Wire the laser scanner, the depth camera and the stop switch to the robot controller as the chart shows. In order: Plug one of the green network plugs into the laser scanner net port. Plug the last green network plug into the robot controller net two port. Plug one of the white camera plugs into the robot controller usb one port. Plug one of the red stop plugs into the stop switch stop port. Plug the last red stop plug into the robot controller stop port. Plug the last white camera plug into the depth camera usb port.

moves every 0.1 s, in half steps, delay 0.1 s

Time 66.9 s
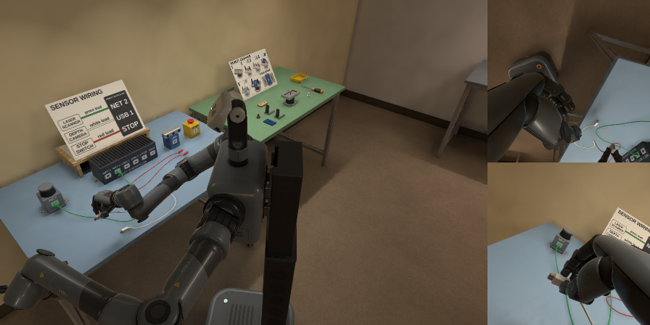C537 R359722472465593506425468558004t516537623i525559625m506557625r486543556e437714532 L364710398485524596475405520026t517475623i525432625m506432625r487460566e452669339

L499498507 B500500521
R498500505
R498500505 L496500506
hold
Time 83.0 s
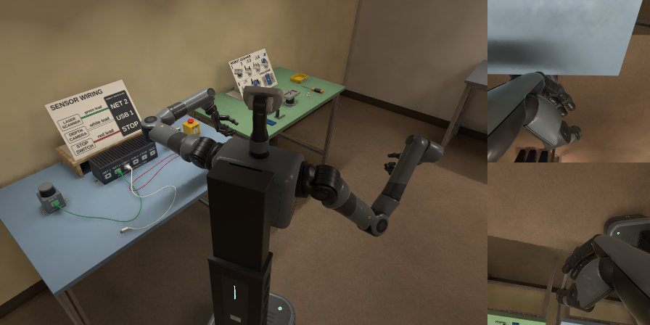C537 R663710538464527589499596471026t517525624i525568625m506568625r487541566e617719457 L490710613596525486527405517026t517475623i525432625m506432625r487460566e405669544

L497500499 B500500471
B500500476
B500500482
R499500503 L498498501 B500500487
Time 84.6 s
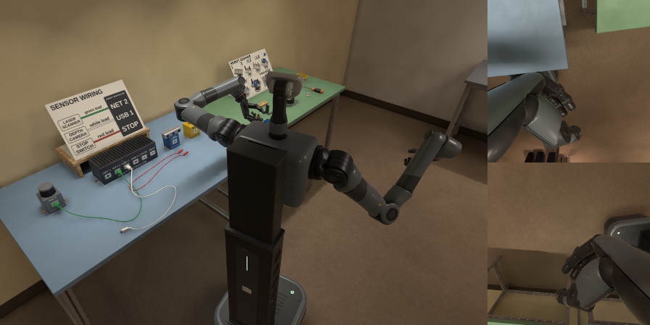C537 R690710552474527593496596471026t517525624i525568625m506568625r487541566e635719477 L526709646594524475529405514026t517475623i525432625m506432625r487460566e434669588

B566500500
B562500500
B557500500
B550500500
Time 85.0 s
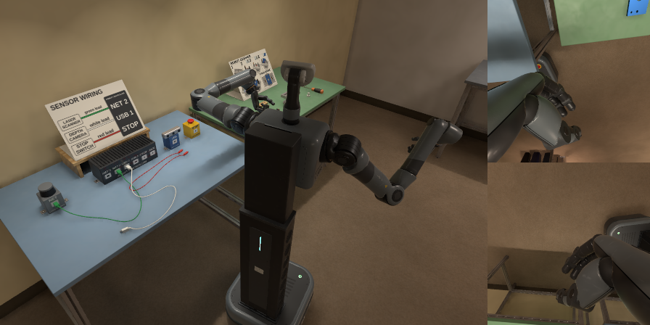C537 R704710577474527593496596471026t517525624i525568625m506568625r487541566e649719501 L540710671594525475529405514026t517475623i525432625m506432625r487460566e448669612

B542500500
B533500500
B523500500
B512500500
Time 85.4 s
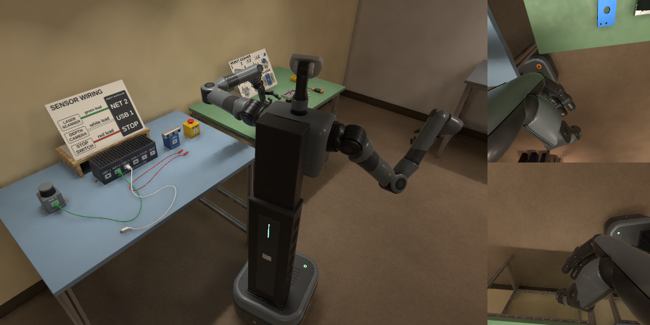C537 R714710593474527593495596471026t517525624i525568625m506568625r487541566e658719517 L550710688594525475529405514026t517475623i525432625m506432625r487460566e458669629

B503500503
B499500512
B499500524
R497498503 B500500537
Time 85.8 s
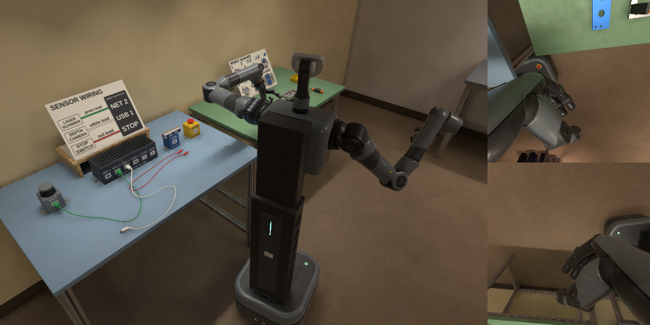C537 R714710597473527593496596471026t517525624i525568625m506568625r487541566e660719521 L549709690594525476529405515026t517475623i525432625m506432625r487460566e458669630

L497504503 B500500548
R498500505 B500500558
L496498500 B500500565
R497498499 B500500570
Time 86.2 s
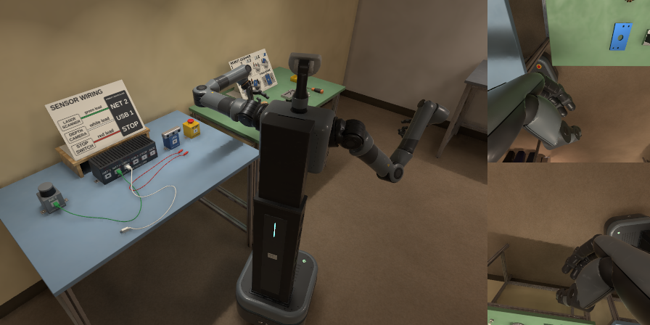C537 R704710619461527588500596471026t517525624i525568625m506568625r487541566e661719536 L528710689596525489526405518026t517475623i525432625m506432625r487460566e446669617

R498500501500498500500 B500500575
L500500500 B500500578
B500500580
B500500578
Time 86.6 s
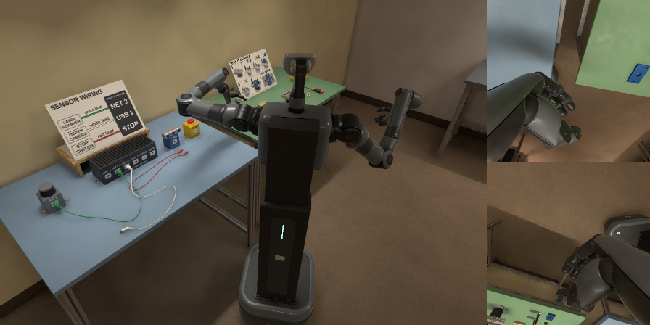C537 R682710651442527577506596472026t517525624i525568625m506568625r487541566e658719561 L495709680596525510522405524026t517475623i525432625m506432625r487460566e431669592

L499500498 B500500576
B500500570
B500500564
R502500499 B500500555
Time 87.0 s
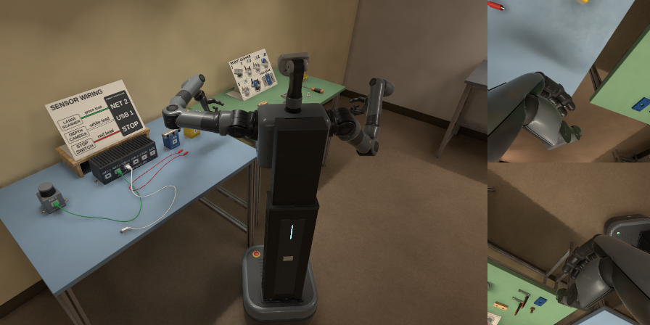C537 R652710678426527562513596474026t517525624i525568625m506568625r487541566e649719585 L464709664592524531516405528026t517475623i525432625m506432625r487460566e421669564

B500500545
R504500498 B500500534
R504500498 L504498500 B500500523
R504500498 B500500511
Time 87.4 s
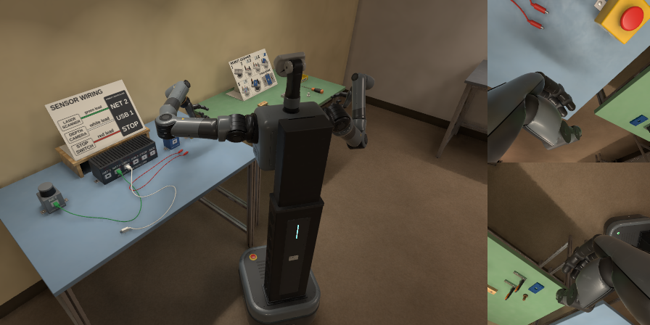C537 R631710691418527551516596476026t517525624i525568625m506568625r487541566e642719598 L446710651586524544512405530026t517475623i525432625m506432625r487460566e418669546

R504500498500502500500 L503500503
hold
hold
R500500500
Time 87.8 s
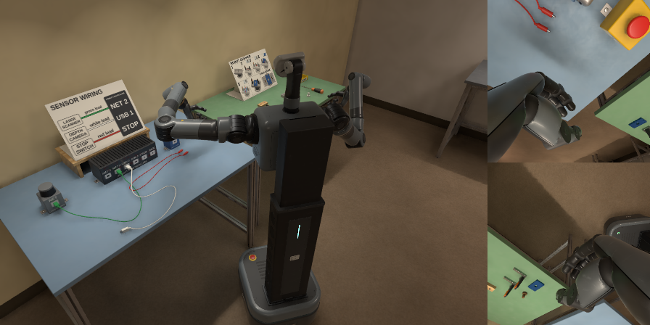C537 R629710692418527550517596476026t517525624i525568625m506568625r487541566e640719600 L444709649585524546511405530026t517475623i525432625m506432625r487460566e418669543

hold
hold
L497500497501504506500
L491500495502510514500
L485504491505518520500
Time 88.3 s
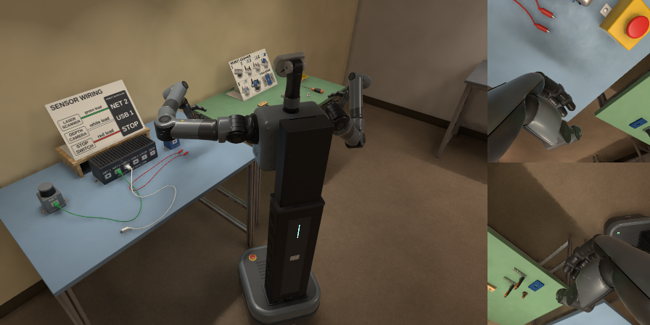C537 R629710692418527550517596476026t517525624i525568625m506568625r487541566e640719600 L444710649586526545513405530026t517475623i525432625m506432625r487460566e418669544

L480508489505522526500
L477510488507522530500
L476510487505524531500
L475514485505524531500
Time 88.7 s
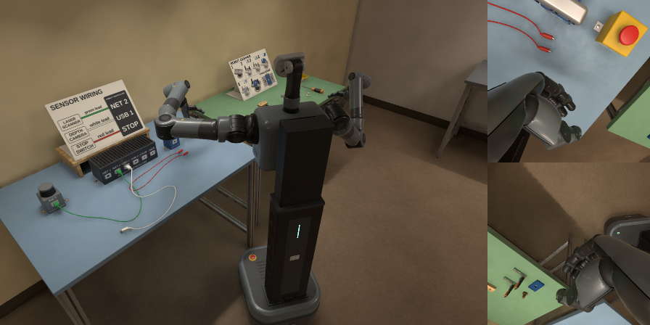C537 R629710692418527550517596476026t517525624i525568625m506568625r487541566e640719600 L440712646585540534534409522026t517475623i525432625m506432625r487460566e418668544

L476516487507522530500
L478518486506522528500
L477518484504522529500
L475522485505524531500
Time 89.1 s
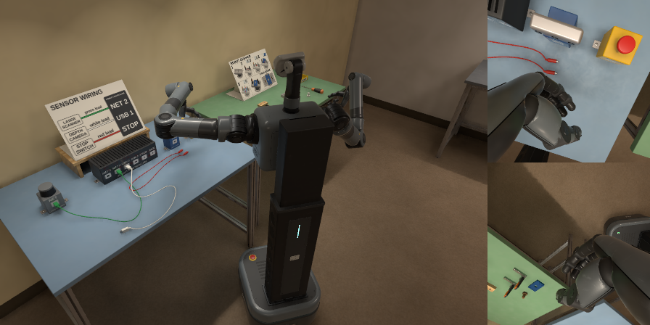C537 R629710692418527550517596476026t517525624i525568625m506568625r487541566e640719600 L435716643579557521556418511026t517475623i525432625m506432625r487460566e418666543

L476522487505524531500
L478524486505522531500
L477526484507522530500
L476530482507524530500
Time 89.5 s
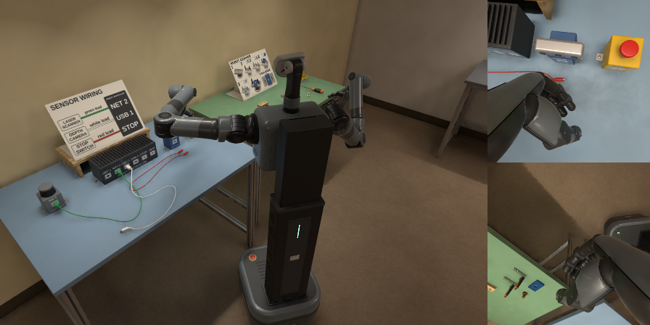C537 R629710692418527550517596476026t517525624i525568625m506568625r487541566e640719600 L429721640567573511574433496026t517475623i525432625m506432625r487460566e418664541

L479530483507524530500
L480532485504522529500
L478536486504522529500
L480538485507522530500
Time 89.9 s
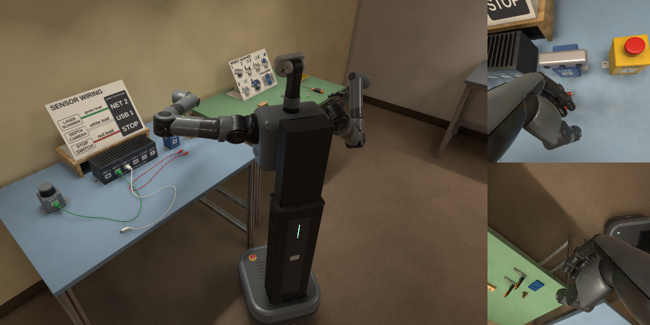C537 R629710692418527550517596476026t517525624i525568625m506568625r487541566e640719600 L424728636551586504585451479026t517475623i525432625m506432625r487460566e419661537

L479542483507522530500
L479546483507522530500
L480552485507522530500
L483560486505524531500
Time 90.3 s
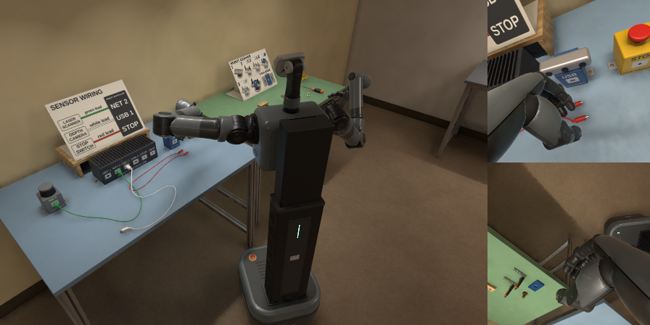C537 R629710692418527550517596476026t517525624i525568625m506568625r487541566e640719600 L418737632531595501588472463026t517475623i525432625m506432625r487460566e419659534

L485568487504522529500
L489564490506518522500
L492552493505512515500
L498530495502506510500
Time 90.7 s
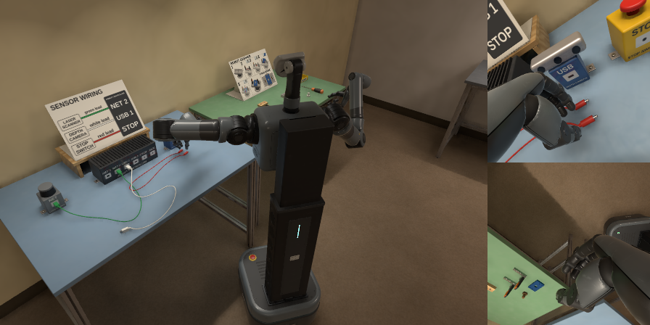C537 R629710692418527550517596476026t517525624i525568625m506568625r487541566e640719600 L414751630511599501585491448026t517475623i525432625m506432625r487460566e419665532

hold
L500502500
hold
hold
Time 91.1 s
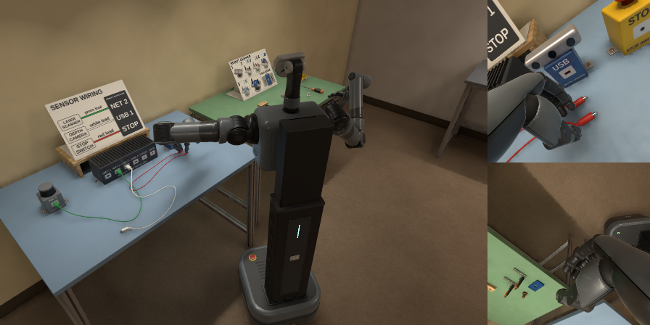C537 R629710692418527550517596476026t517525624i525568625m506568625r487541566e640719600 L414755629507600502584495445026t517475623i525432625m506432625r487460566e419668532

L502508505
L505518511
L506522513
L506522513
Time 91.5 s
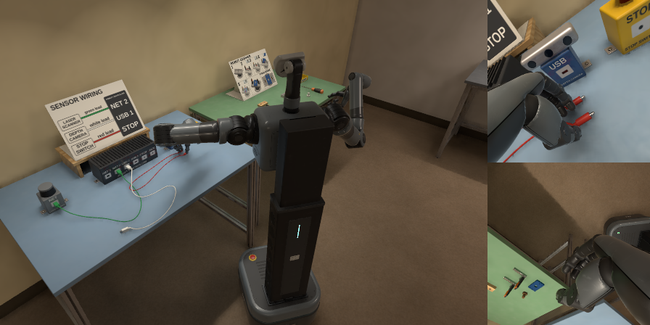C537 R629710692418527550517596476026t517525624i525568625m506568625r487541566e640719600 L415757630507600502584495445026t517475623i525432625m506432625r487460566e418671532

L506522508
L503520501t500497500i500503500m500503500
L501516497t500495500i500505500m500505500
L501516497m500504500
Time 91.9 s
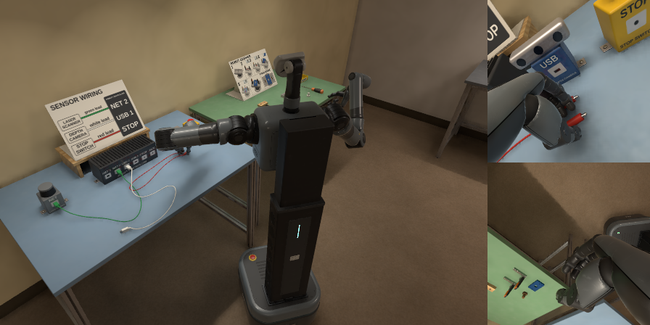C537 R629710692418527550517596476026t517525624i525568625m506568625r487541566e640719600 L415760632507600503584496445024t517474623i525432625m506434624r487460566e419677534

L500514500498500496500t500496500i500505500m500504501
L498510501t500496500i500505500m500504501
Li500504500m500503501
Li500505500m500504501
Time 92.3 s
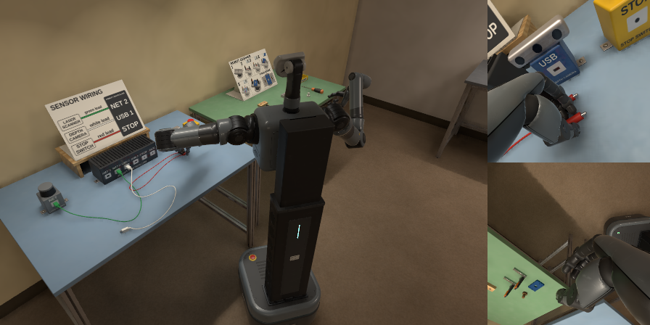C537 R629710692418527550517596476026t517525624i525568625m506568625r487541566e640719600 L415761632507600503584496446012t517469623i525439624m506441624r487460566e419677534

Lt500501500i500505500m500499500
Lt500499500i500501500m500499500
L503504497t500491498i500502499m500502499r500500499
L503496497t501484495i500504498m500506498r500500497
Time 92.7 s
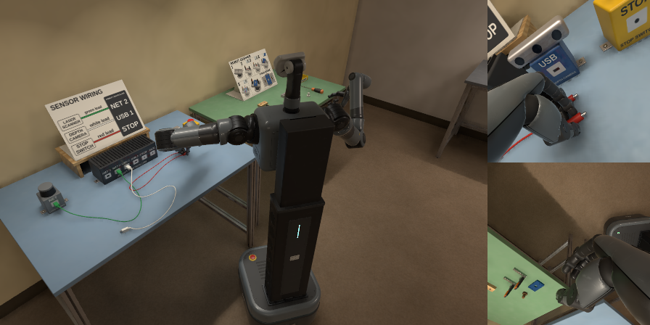C537 R629710692418527550517596476026t517525624i525568625m506568625r487541566e640719600 L415761633507600503584496446010t517469624i524443625m506443624r487460566e419677534

L501482497t502481494i499508497m500509497
L500468500t502483494m500509496r500500497
L502456499i499510496m500510495r500500497
L500450500r500500497
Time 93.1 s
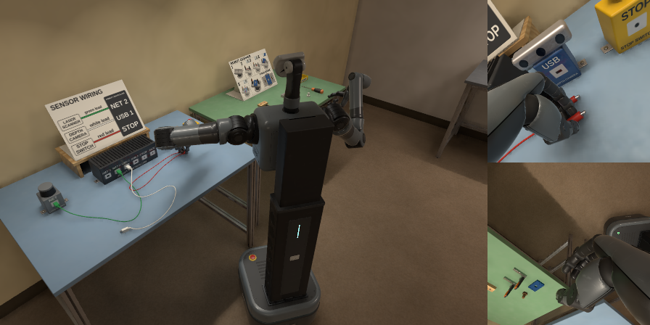C537 R629710692418527550517596476026t517525624i525568625m506568625r487541566e640719600 L415758632508600502584495446007t517465623i524442625m506443625r487460563e418674533

L500454500r500500497
L500464500t502483494i499509497m500509496r500500497
L500480500
L498492501
